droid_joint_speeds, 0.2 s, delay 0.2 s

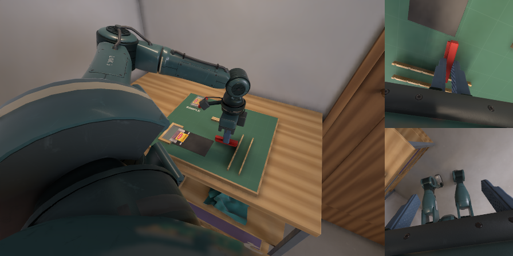R joints 108 36 -84 120 -69 96 -94, 338 -98 261, 0 0 -100, 0 -100 0, 110. L joints 96 74 -113 108 87 -73 161, 403 371 53, 0 -1 -100, 81 59 0, 11. Torso joints 368. Base. Head 58 43. Camera 73 70 501, 39 62 -68, 85 -53 0

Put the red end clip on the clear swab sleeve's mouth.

[0.00, 0.00, 0.00, 0.00, 0.00, 0.00, 0.00, 0.00, -0.02, 0.32, 0.07, 0.18, -0.09, -0.12, -1.41, 1.00, 0.000, 0.000, 0.000, 0.00, 0.00, 0.00]
